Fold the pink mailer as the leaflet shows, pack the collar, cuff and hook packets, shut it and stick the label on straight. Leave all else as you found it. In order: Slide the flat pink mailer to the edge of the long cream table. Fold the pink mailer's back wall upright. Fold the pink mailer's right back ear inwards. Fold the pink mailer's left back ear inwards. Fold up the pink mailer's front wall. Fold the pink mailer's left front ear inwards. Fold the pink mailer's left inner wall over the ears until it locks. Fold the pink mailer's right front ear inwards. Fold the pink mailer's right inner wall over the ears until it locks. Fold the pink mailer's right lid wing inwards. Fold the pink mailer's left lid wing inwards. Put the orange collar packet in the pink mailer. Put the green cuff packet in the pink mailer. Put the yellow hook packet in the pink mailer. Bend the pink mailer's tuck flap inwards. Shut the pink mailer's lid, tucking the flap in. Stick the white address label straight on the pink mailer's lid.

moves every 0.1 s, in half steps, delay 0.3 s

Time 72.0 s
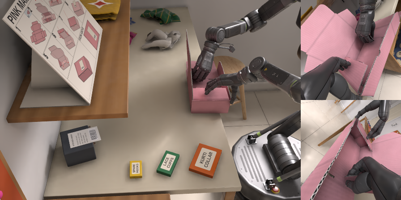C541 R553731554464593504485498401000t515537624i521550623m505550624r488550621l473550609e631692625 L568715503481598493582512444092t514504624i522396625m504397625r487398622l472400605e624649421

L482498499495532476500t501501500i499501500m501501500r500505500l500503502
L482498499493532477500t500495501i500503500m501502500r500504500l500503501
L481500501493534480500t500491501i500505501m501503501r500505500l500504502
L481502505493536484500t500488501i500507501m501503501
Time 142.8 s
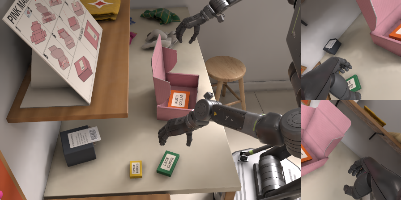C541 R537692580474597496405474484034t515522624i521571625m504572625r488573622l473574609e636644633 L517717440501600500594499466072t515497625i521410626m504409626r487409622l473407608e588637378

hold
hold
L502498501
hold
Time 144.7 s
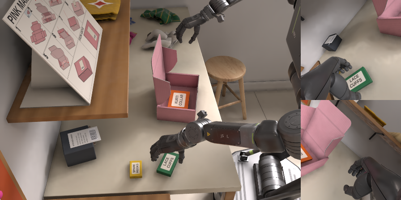C541 R537692580474597496405474484034t515522624i521571625m504572625r488573622l473574609e636644633 L511726431500600500592500461072t515497625i521410626m504409626r487409622l473407608e587639379

L502506501
hold
hold
L501498498t500498500i500501500m500503500r500503500l500506501
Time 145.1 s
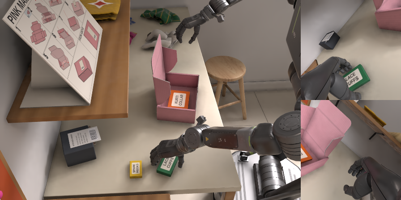C541 R537693580474597496405474484034t515522624i521571625m504572625r488573622l473574609e636644633 L510731431500600500592500461072t515497625i521410626m504409626r487409622l473407608e586642380

Lt500496500i500504500m500505500r500505500l500508501
Ll500507501
Lt500496500i500503500m500505500r500505500l500506500
Lt500496500i500504500m500505500r500505500l500505500
Lm500505500r500505500l500505500
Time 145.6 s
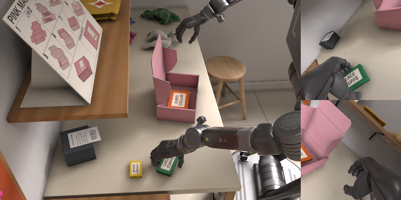C541 R537693580474597496405474484034t515522624i521571625m504572625r488573622l473574609e636644633 L510732431500600500592500461067t515495625i521412626m504413626r487413622l473414609e586642380

Lt500496500i500504500m500505500r500505500l500505500
Lt500496500i500504500m500505500r500505500l500505500
Lt500496500i500504500m500506500r500505500l500505500
Lt500501500i500504500m500502500r500505500l500505500
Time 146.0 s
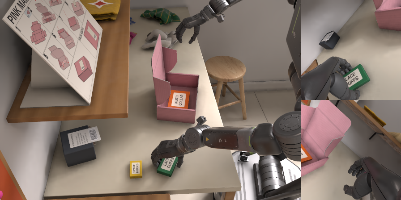C541 R537693580474597496405474484034t515522624i521571625m504572625r488573622l473574609e636644633 L510732431500600500592500461058t515491625i521416626m504418626r487418622l473420609e586642380

Li500505500m500500499r500502500l500505500
Li500505500r500499500l500505500
Li500506500l500505500
Lt500496500i500501500m500501500r500501500l500497500
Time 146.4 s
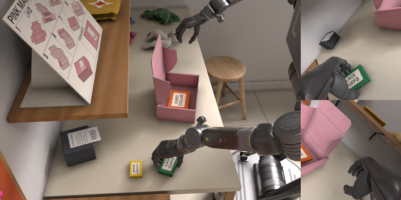C541 R537693580474597496405474484034t515522624i521571625m504572625r488573622l473574609e636644633 L510732431500600500592500461053t515490625i521421626m504422626r487423622l473427609e586642380

Lt500491499i500502499m500502500r500501500
Lt501486499i500504499m500504500r500502500
Li500506499r500502500
L500488500t500487499i500509499m500505499l499501500
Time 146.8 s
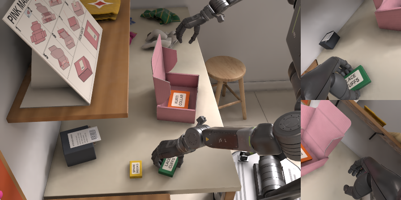C541 R537693580474597496405474484034t515522624i521571625m504572625r488573622l473574609e636644633 L510732431500600500592500461053t515491625i521423626m504422625r487423622l473429609e586642380

L502474501
L500452500r501503499e506474490
L502442501l500501500e510468487
L502446501
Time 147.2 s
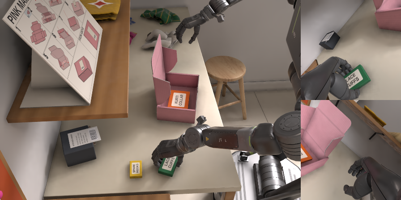C541 R537693580474597496405474484034t515522624i521571625m504572625r488573622l473574609e636644633 L510730431500600499592500461050t515488624i521423625m504423625r487424622l473427609e586642380

L503462499
L501480498
L502492501
hold
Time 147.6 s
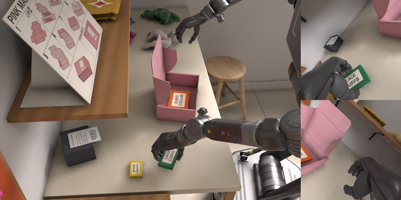C541 R537692580474597496405474484034t515522624i521571625m504572625r488573622l473574609e636644633 L510721431500600499592500461050t515489624i521424625m504424625r488424621l472428609e588637378

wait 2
L507480511
L515460525
L528446551500496500500
L539450572500492500500r500501500
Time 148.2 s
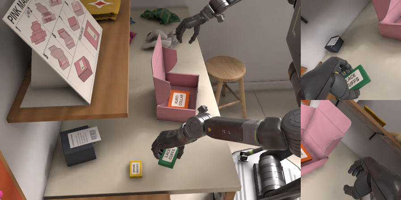C541 R537693580474597496405474484034t515522624i521571625m504572625r488573622l473574609e636644633 L511719431500600500592500461050t515489624i521424625m504424625r488424621l472428609e588636378

L549468591500488500500
L554486601500484500500e466512526
L558498608501482498500e453518540
L556498607501482498500e446520549
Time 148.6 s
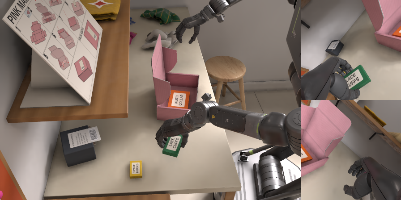C541 R537692580474597496405474484034t515522624i521571625m504572625r488573622l473574609e636644633 L515711439500600500593500464050t515489624i521424625m504424625r488424621l472428609e589635377

L555498608500484500500
L551500606500486500500
L542498610500490500500
L533498614501494498500e436524597
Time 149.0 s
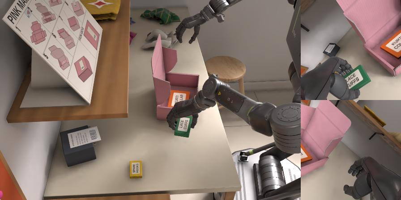C541 R537692580474597496405474484034t515522624i521571625m504572625r488573622l473574609e636644633 L526709460500600500597500474050t515489624i521424625m504424625r488424622l472428609e581638384

L525498616e440520606
L517498614500498500500e448518609
L504500611e459520610
L488500604e467514604
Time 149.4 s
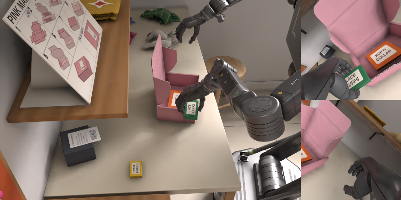C541 R537692580474597496405474484034t515522624i521571625m504572625r488573622l473574609e636644633 L535709482500600500598500482050t515489624i521424625m504424625r488424622l472428609e568645400

L461500595e476508597
L443508582e483506585
L451530552
L474556524
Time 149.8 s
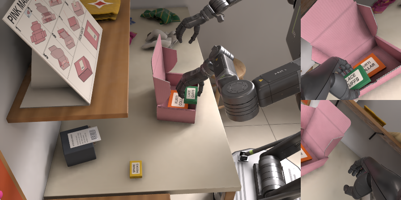C541 R537693580474597496405474484034t515522624i521571625m504572625r488573622l473574609e636644633 L535709505500600500599500483050t515489624i521424625m504424625r488424622l472428609e559648422

L493570505
L499566497
L502550497
L502530497e504512505
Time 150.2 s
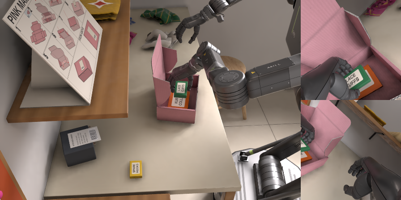C541 R537693581475597496405474484034t515522624i521571625m504572625r488573622l473574609e636644633 L526715517501600499599499483050t515489624i521424625m504424625r488424622l472428609e558651435

L501512498
hold
L501498498
hold
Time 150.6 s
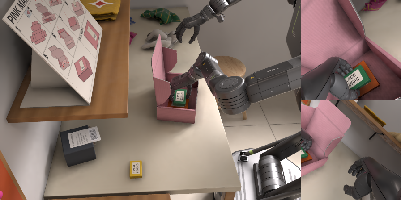C541 R537693580474597496405474484034t515522624i521571625m504572625r488573622l473574609e636644633 L526726517500600500598500483050t515489624i521424625m504424625r488424622l472428609e560657436

hold
hold
hold
L502496497t501487499r499501500
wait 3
Lt500493500i500504500m500502500
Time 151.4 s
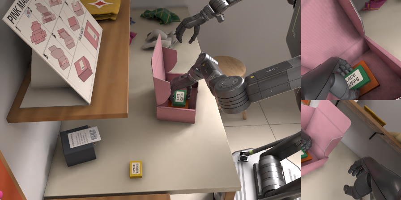C541 R537693580474597496405474484034t515522624i521571625m504572625r488573622l473574609e636644633 L526727517500600500598500483050t515489624i521424625m504424625r487424622l472428609e560657436

Lt499500500i500501500m500501500r501500500
Lt500501500i500499500m500499500r500499500l500499500
Lt500501500i500498500m500498500r500498500l500498500
L501498498t500501500i500497500m500497500r500497500l500497500
Lt500502500i500497500m500497500r500496500l500496500
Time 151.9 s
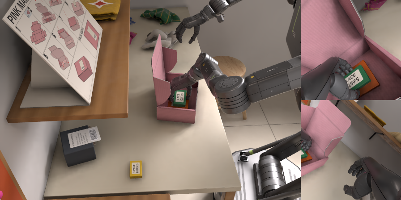C541 R537693580474597496405474484034t515522624i521571625m504572625r488573622l473574609e636644633 L526727517500600500598500483052t515490625i521423626m504423625r487424622l472428609e559657436

Lt500507500i500490500m500491500r500489500l500487500
Lt500505500m500491500l501487500
Lt500502500
hold
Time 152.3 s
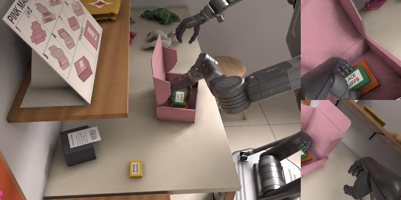C541 R537693580474597496405474484034t515522624i521571625m504572625r488573622l473574609e636644633 L526727517500600500598500483057t515492625i521420626m504420625r487420622l472424609e559657436

L501488498
L501470498
L502446497
L504424493e488460488
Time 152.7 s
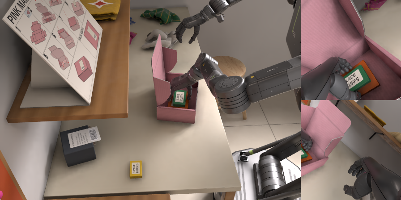C541 R537693580474597496405474484034t515522624i521571625m504572625r488573622l473574609e636644633 L526727517500600500598500483069t515495625i521412626m504412625r487411622l473412609e559657436

L518424481i500499500r501502500l499500500e490458473
L541440457t500495500i500501500m500501500e498470452
L557468429t500498500m500502500e509484429
L551482412i499500500m500501500r500501500e518488413
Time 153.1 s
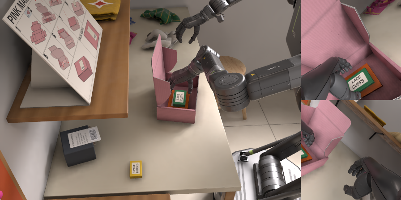C541 R537693580474597496405474484034t515522624i521571625m504572625r488573622l473574609e636644633 L526715517500600500598500483068t515495625i521411626m504412625r487411622l473412609e558653435

L530490397t500495500i500503500m500503500e526486404
L509498389t500501500i500499500m500500501e535484396
L490498386t500496500i500501500m500501500e544480393
L484498384t499502500i500501500e552476396
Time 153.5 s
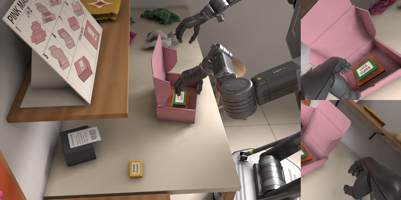C541 R537692580474597496405474484034t515522624i521571625m504572625r488573622l473574609e636644633 L536709503500600500598500483065t515493625i521412626m504413625r488413622l473412609e559648422

L476500386e555478405
L466504392500498500500e554478420
L447508404500494500500t500501500
L429512415500492500500
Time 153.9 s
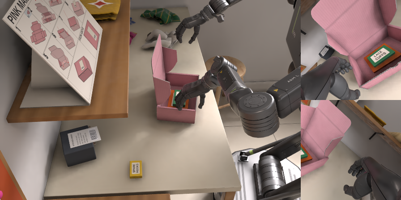C541 R537693580474597496405474484034t515522624i521571625m504572625r488573622l473574609e636644633 L534709480500600500598500483062t515491625i521413626m504414625r488413622l473412609e568644401

L416512421500490500500
L413514424500490500500
L411514423499488502500
L413516424499488502500e496494502
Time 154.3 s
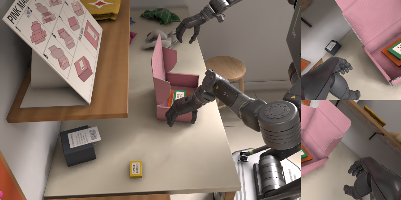C541 R537692580474597496405474484034t515522624i521571625m504572625r488573622l473574609e636644633 L523711462500600500599500486063t515492625i521414626m504414625r488413622l473412609e577641388

L414514425499490502500
L413514424500490500500
L414514425502490501500
L414514425501488503500
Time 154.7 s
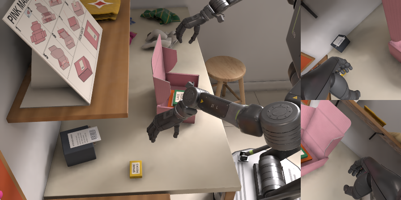C541 R537693580474597496405474484034t515522624i521571625m504572625r488573622l473574609e636644633 L505714446500600500600500494063t515492625i521414626m504414625r488413622l473412609e578640387

L424512432499490502500
L441508447499492502500
L463504464
L486500485e492498509
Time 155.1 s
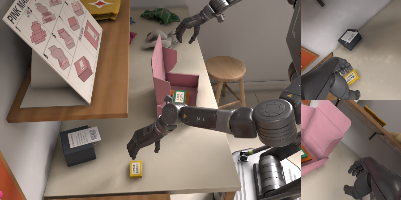C541 R537693580474597496405474484034t515522624i521571625m504572625r488573622l473574609e636644633 L487718431500600500600500501063t515492625i521414626m504414625r488413622l473412609e575641390

L498498496
hold
hold
hold
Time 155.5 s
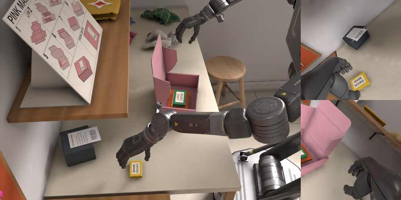C541 R537692580474597496405474484034t515522624i521571625m504572625r488573622l473574609e636644633 L480719425500600500600500504063t515492625i521414626m504414625r488413622l473412609e572642394

hold
L502498501
hold
L503498502
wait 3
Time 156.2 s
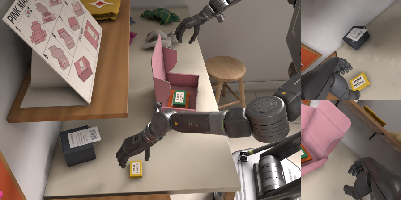C541 R537693580474597496405474484034t515522624i521571625m504572625r488573622l473574609e636644633 L480719425500600500600500504063t515492625i521414626m504414625r488413622l473412609e572642395

L501506498
L501518498
L504532498
L504542498500498500500
L504542498
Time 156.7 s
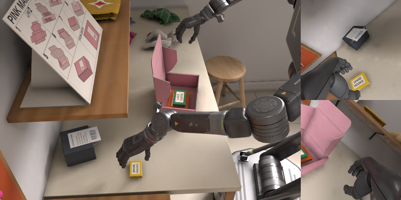C541 R537693580474597496405474484034t515522624i521571625m504572625r488573622l473574609e636644633 L480719425500600500600500504063t515492625i521414626m504414625r488413622l473412609e572642395

L501538498
L501526498
L503516499
L502504501
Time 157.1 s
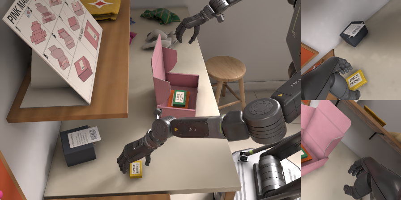C541 R537693580474597496405474484034t515522624i521571625m504572625r488573622l473574609e636644633 L481727425500600500600500505063t515492625i521414626m504414625r488413622l473412609e571646397

L502500501
hold
Lt500498500i500501500m500503500r500503500l500503500
Lt500496500i500504500m500505500r500505500l500505500
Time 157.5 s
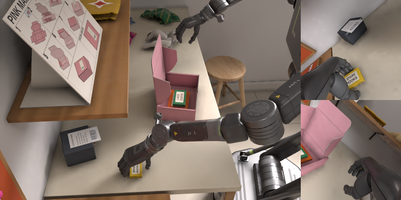C541 R537693580474597496405474484034t515522624i521571625m504572625r488573622l473574609e636644633 L481731425500600500600500505063t515492625i521414626m504414625r488413622l473412609e571648398

Lm500505500r500505500l500505500
Lt500496500i500504500m500505500r500505500l500505500
Lt500496500i500504500m500505500r500505500l500505500
Lt500496500i500504500m500505500r500505500l500505500
Lt500496500i500505500m500505500r500505500l500505500
